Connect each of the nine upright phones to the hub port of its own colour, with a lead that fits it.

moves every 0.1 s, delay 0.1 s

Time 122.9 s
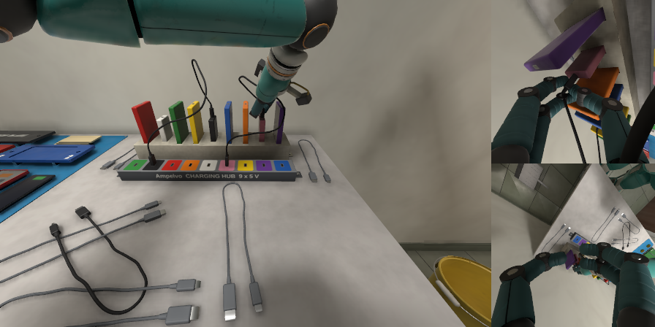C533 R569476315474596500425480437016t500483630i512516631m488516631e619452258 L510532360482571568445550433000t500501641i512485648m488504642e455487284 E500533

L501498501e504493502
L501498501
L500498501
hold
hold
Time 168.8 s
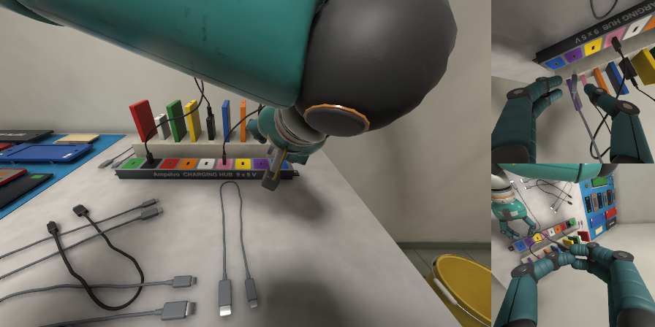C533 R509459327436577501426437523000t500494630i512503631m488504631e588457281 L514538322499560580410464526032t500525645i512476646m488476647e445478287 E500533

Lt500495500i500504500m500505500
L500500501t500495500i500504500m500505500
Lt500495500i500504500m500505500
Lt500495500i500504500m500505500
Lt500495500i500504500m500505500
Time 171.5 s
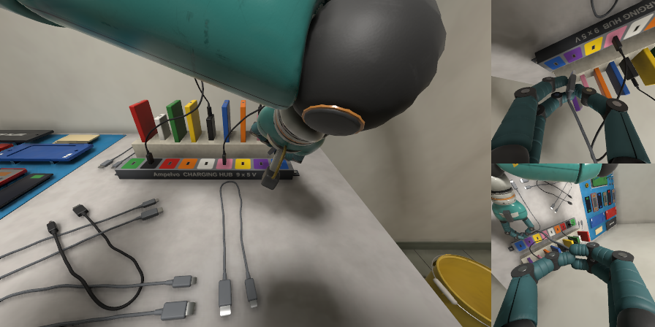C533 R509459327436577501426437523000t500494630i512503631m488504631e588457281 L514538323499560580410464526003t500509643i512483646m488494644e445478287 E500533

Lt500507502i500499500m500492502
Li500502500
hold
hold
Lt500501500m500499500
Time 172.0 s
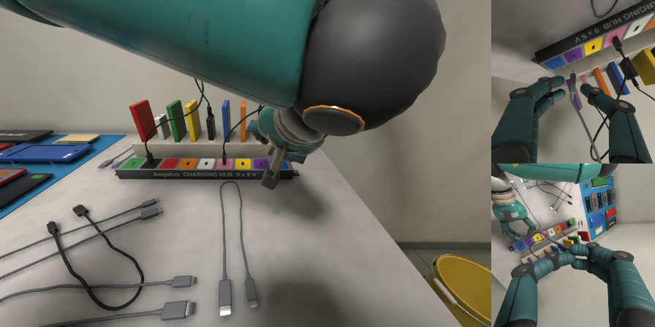C533 R509459327436577501426437523000t500494630i512503631m488504631e588457281 L514538323499560580410464526023t500520645i512479646m488481647e445478287 E500533

hold
hold
hold
hold
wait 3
L500500498t500496500i500504500m500505500
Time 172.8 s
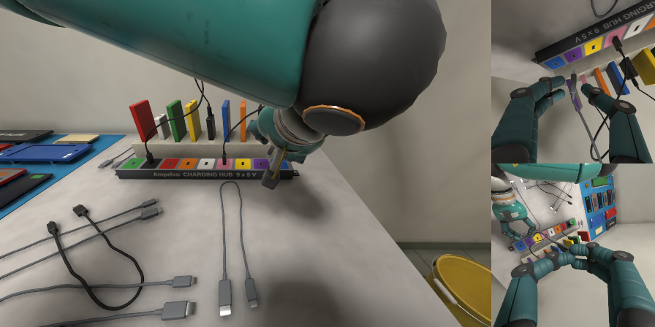C533 R509459327436577501426437523000t500494630i512503631m488504631e588457281 L514538323499560580410464526024t500521645i512480646m488480647e445478287 E500533

L501501497
L501501497t500496500i500504500m500505500
Lt500496500i500505500m500505500
Lt500496500m500505500
Lt500496500i500505500m500505500
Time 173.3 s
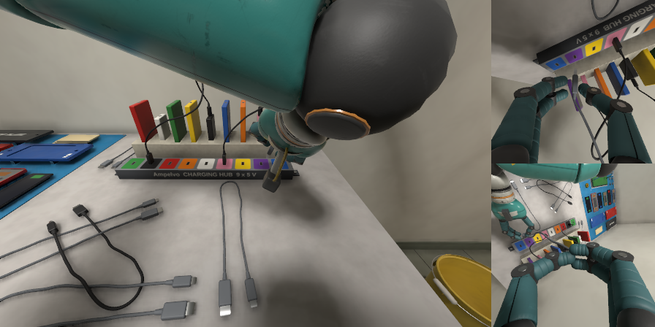C533 R509459327436577501426437523000t500494630i512503631m488504631e588457281 L514539322499560580410464526014t500516645i512485646m488486647e445479287 E500533

Lt500496500i500505500m500505500
Lt500496500i500505500m500505500
Lt500499500i500501500m500501500
Lt500486493i500510495m500511494
Lt500473484i500520489m500521488
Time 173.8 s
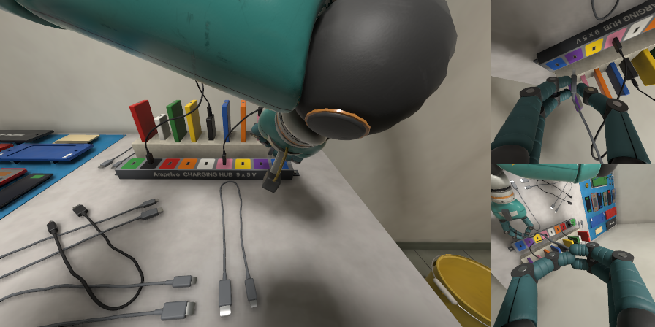C533 R509459327436577501426437523000t500494630i512503631m488504631e588457281 L514539322499560580410464526006t500513646i512489647m488490648e445479287 E500533

Lt500465476i500527484m500528483
Lt500467477
Lm500528484
Lt500468478
hold
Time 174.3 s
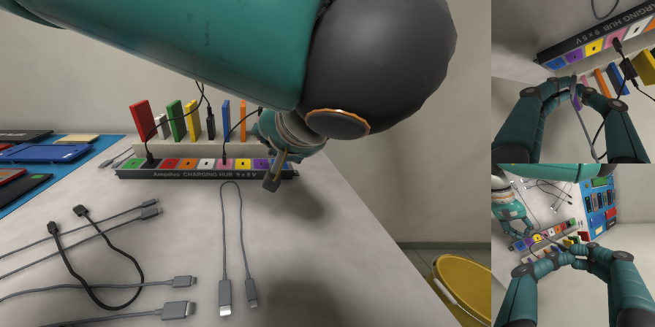C533 R509459327436577501426437523000t500494630i512503631m488504631e588457281 L514539322499560580410464526002t500510644i512491646m488491646e445479287 E500533

hold
R504505500499501500500e505499498 L498501505501498496500
R508510501497503499500 L495503510503495490500
R515518501495507498500 L492508516506492483500t500470481i500525487m500527485
R520524501493509498500 L491513521507491478500t500475485i500521489m500523488
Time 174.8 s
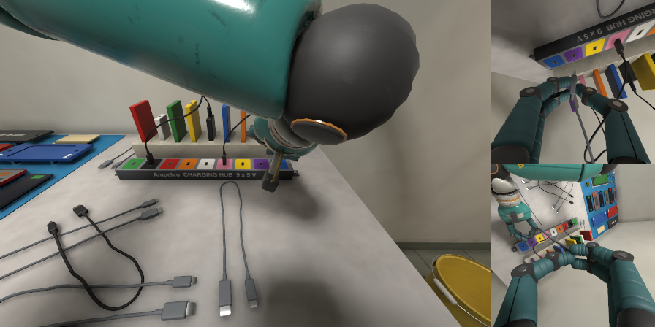C533 R512462328436577500426439528000t500494630i512503631m488504631e590457280 L513539324501558582406472520002t500510644i512491646m488491646e443480286 E500533

R524528501492510498500 L491517523507491477500t500476486i500520490m500522488e483524495
R525529501491510498500 L492518520506492480500t500477487i500519491m500521489e487522494
R526530501491511497500 L495517513504495487500t500476486i500520490m500522488
R526529501491511497500 L497513508502498494500
R524529500492511497500 L500507503501500498500
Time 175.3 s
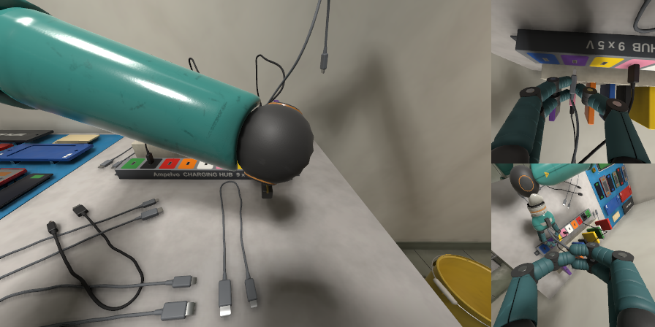C533 R525477328440580501431448550000t500494630i512503631m488504631e600464276 L510548334507549587400504506002t500510644i512491646m488491646e436492283 E500533

R522527501493510498500 L500503501
R517520501495507498500
R511513501496505498500
R505506500
R502502500
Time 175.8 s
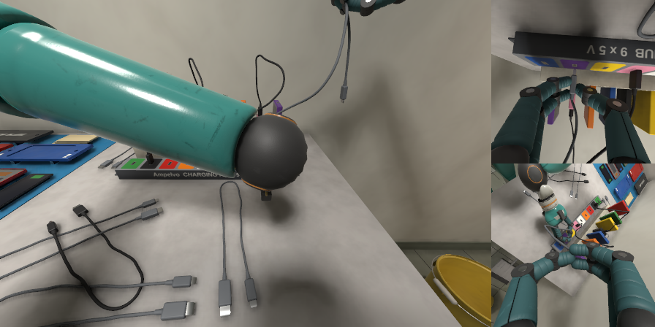C533 R534488328443582500437456565000t500494630i512503631m488504631e606469271 L510549335507548587400504506002t500510644i512491646m488491646e436493283 E500533

hold
hold
hold
hold
hold
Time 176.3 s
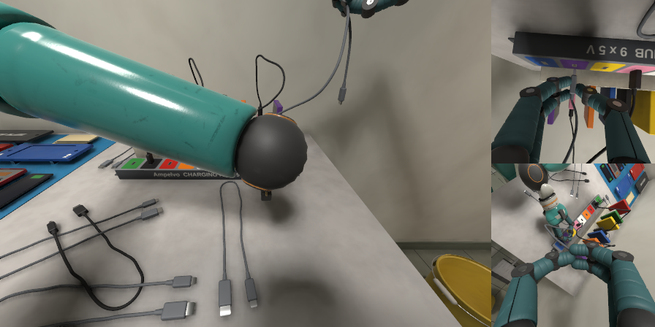C533 R534488328443582500437456565000t500494630i512503631m488504631e607470271 L510549335507548587400504506002t500510644i512491646m488491646e436493283 E500533

hold
hold
R499499500
hold
hold
hold
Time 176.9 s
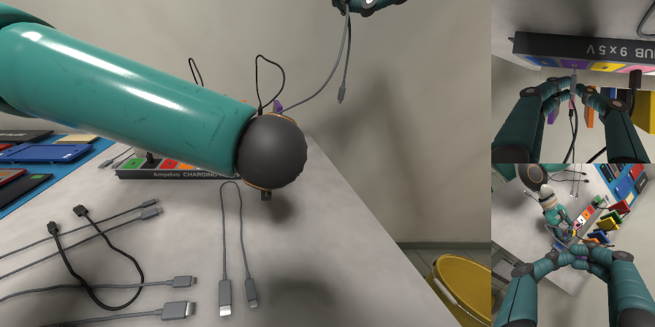C533 R534488328443582500437456565000t500494630i512503631m488504631e607469271 L510549335507548587400504506002t500510644i512491646m488491646e436493283 E500533

L500501499499505499500
L500502499499509498500
L499504500499506498500
L500506500
L500506500
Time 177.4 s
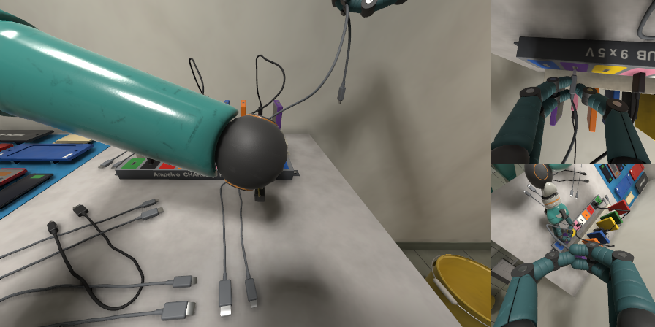C533 R534488328443582500437456565000t500494630i512503631m488504631e607469271 L510550334515549586401507514002t500510644i512491646m488491646e432493283 E500533

L500505500
Lt500478488i500519491m500522489
Lt500475485i500522488m500524486
L500503500t500472482i500524486m500527484
L500503500500500500500t500469479i500527484m500529482
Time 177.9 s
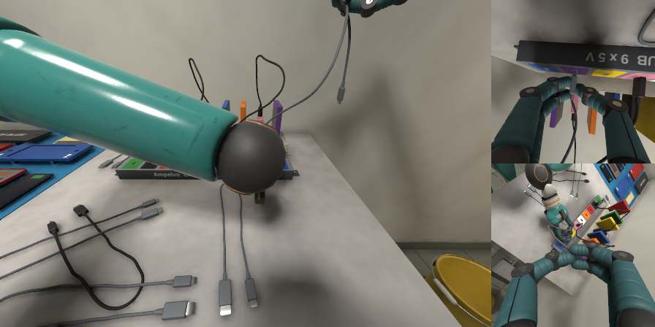C533 R534488328443582500437456565000t500494630i512503631m488504631e607470271 L510551335516549586401507514002t500510644i512491646m488491646e432494283 E500533

Li500526485
hold
hold
L499506500
L499510500
L499512500
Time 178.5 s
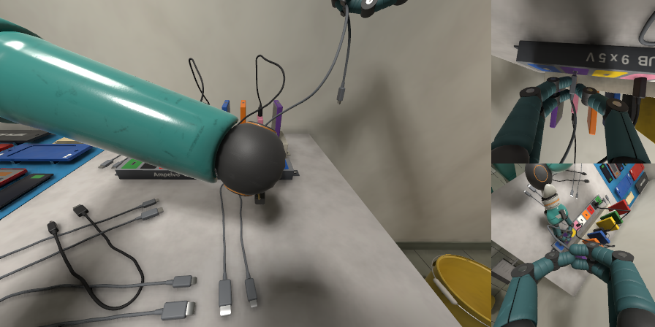C533 R534488328443582500437456565000t500494630i512503631m488504631e606470271 L510552335516548586401507514002t500509644i512491645m488491646e432494282 E500533

L499514500
L499511500
L499510500t500468478m500528484
L500505500
L500501500e500495502
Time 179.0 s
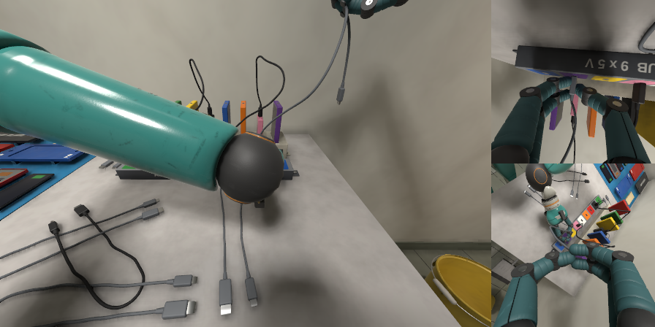C533 R534488328443582500437456565000t500494630i512503631m488504631e607470272 L510553335516547587401507514001t500509644i512491645m488491646e432496282 E500533

L500500500
hold
hold
hold
hold
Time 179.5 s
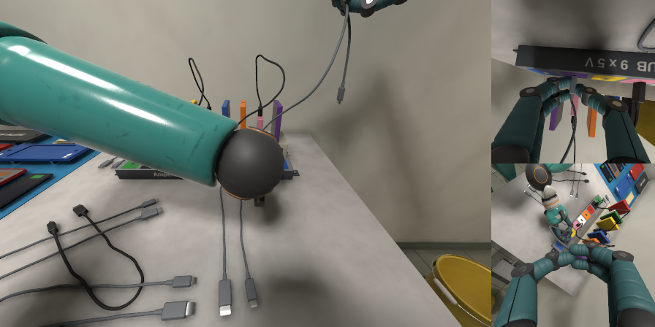C533 R534488328443582500437456565000t500494630i512503631m488504631e607469271 L510553334516549586401507514001t500509644i512491646m488491646e432494282 E500533

hold
Lt500483491i500514494m500515493
Lt500501500i500501500m500501500
Lt500501500i500499500m500499500
Lt500502500i500498500m500498500
Lt500502500i500497500m500497500
Lt500505500i500495500m500493500
Lt500507501i500495500
Lt500504501i500496500
